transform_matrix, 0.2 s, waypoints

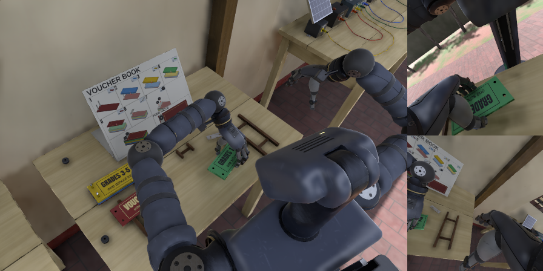R 400 -351 312, 0 0 -100, 100 0 0, 96, tips 15 -12 123, 21 106 124, 4 106 125, -13 107 122, -28 104 102. L 407 -121 76, -6 7 -100, 89 45 -2, 67, tips 16 -6 124, 21 -88 126, 4 -88 125, -13 -88 121, -27 -84 109. Base. Camera -34 313 928, 52 -37 -77, -47 -88 10
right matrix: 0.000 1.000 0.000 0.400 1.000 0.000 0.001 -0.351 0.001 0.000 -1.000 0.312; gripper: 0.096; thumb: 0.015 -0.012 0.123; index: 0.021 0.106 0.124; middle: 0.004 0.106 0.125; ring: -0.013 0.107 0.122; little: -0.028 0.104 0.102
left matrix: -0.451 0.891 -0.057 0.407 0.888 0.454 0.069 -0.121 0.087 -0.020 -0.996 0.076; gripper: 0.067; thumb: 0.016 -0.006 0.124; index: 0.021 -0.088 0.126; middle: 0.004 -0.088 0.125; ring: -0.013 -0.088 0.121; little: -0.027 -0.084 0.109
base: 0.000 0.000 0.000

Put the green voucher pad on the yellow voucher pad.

right matrix: 0.000 1.000 0.000 0.400 1.000 0.000 0.000 -0.350 0.000 0.000 -1.000 0.312
left matrix: -0.419 0.906 -0.062 0.421 0.904 0.422 0.067 -0.074 0.087 -0.028 -0.996 0.085; gripper: 0.052; thumb: 0.016 -0.031 0.122; index: 0.021 -0.076 0.126; middle: 0.004 -0.081 0.124; ring: -0.012 -0.084 0.121
